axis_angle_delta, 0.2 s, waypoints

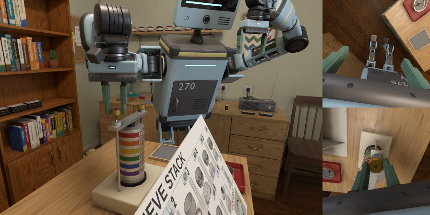R 571 -463 291, 0 0 -100, -27 -96 0, 28. L 339 136 455, 0 0 -100, 0 -100 0, 110. Base. Camera 1064 -498 421, -92 29 -25, 30 95 2

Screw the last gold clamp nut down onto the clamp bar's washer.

right position: 0.0 0.0 -0.8; rotation: 0.43 0.13 -0.90 0.6; gripper: 1.8
left position: 0.0 0.0 0.0
base: 0.0 0.0 0.0
